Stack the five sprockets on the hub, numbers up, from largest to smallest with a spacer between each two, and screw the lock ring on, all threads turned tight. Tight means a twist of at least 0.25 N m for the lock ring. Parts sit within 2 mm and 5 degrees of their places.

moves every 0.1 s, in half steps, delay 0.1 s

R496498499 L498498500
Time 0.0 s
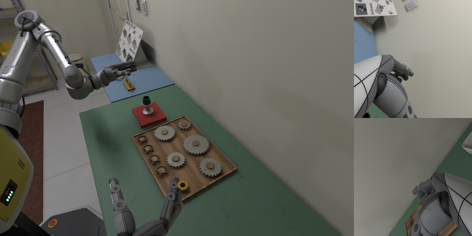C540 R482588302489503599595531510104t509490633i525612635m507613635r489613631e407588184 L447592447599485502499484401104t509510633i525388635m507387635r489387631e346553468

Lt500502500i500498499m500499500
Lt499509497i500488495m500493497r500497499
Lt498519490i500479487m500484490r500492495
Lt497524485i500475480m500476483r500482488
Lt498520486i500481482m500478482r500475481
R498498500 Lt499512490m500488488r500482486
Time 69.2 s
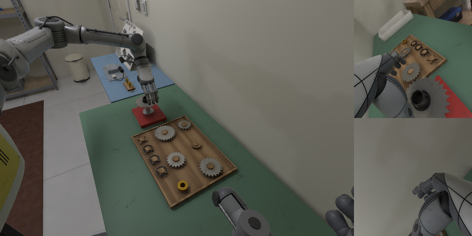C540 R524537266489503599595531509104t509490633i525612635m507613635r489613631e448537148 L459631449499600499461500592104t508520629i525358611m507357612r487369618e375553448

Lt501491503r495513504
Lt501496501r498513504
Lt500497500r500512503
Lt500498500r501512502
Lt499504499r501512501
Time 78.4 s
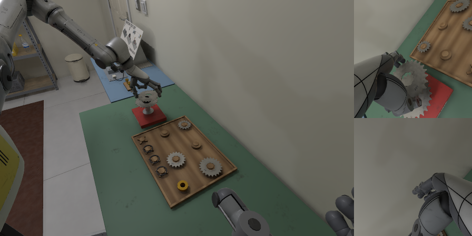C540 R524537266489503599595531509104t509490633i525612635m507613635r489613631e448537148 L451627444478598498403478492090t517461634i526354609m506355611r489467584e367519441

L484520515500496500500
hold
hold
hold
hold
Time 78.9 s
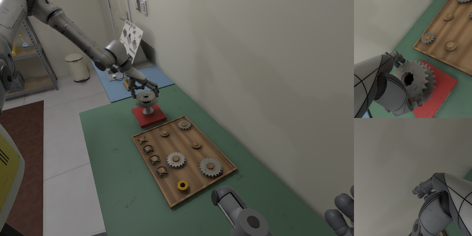C540 R523537266489503599595531509104t509490633i525612635m507613635r489613631e448537148 L448631448478597497403477488090t517461634i526354609m506355611r489467584e366520441

hold
hold
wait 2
L497502497
L497506497500500498500
L497508497
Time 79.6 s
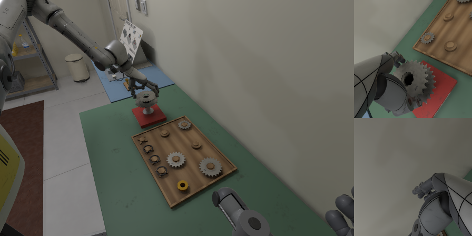C540 R524537266489503599595531509104t509490633i525612635m507613635r489613631e448537148 L448631448478597497403477488090t517461634i526354609m506355611r489467584e366521441

L499506498
L498504500
hold
hold
L496498499
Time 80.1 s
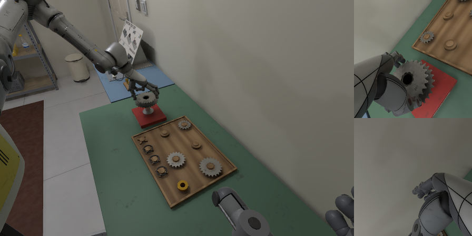C540 R524537266489503599595531509104t509490633i525612635m507613635r489613631e448537148 L448633448478598497403478488090t517461634i526354609m506355611r489467584e365524442

hold
L497500497
hold
L499500498
hold
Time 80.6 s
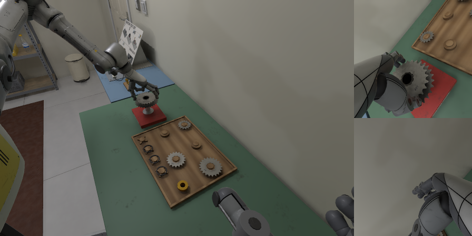C540 R524537266489503599595531509104t509490633i525612635m507613635r489613631e448537148 L448633448478598497403478488090t517461634i526354609m506355611r489467584e365524442

L500498500
hold
L498498500
hold
hold
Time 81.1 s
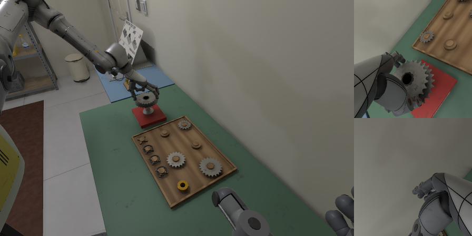C540 R524537266489503599595531509104t509490633i525612635m507613635r489613631e448537148 L448633448478598497403478488090t517461634i526354609m506355611r489467584e364525442

L497500497
L497504497
L499506498
L498506500
hold
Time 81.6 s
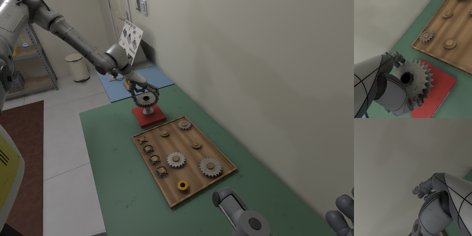C540 R524537266489503599595531509104t509490633i525612635m507613635r489613631e448537148 L448635448478598497403478488090t517461634i526354609m506355611r489467584e364527443

hold
hold
Lt498513500i499500500m500500501
Lt498514500i500499500m500500501
Lt498514500i501500500m500500499
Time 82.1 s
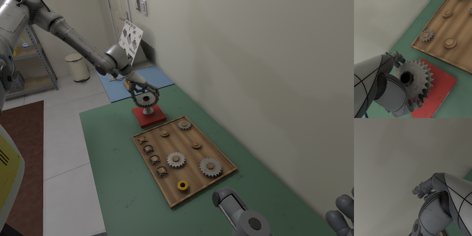C540 R524537266489503599595531509104t509490633i525612635m507613635r489613631e448537148 L448635448478598497403478488091t516462634i526354609m506355611r489467584e363528443

Lt497517499i501500500m500500499
Lt499509499i500501500
Lt499504500
hold
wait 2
L504498499
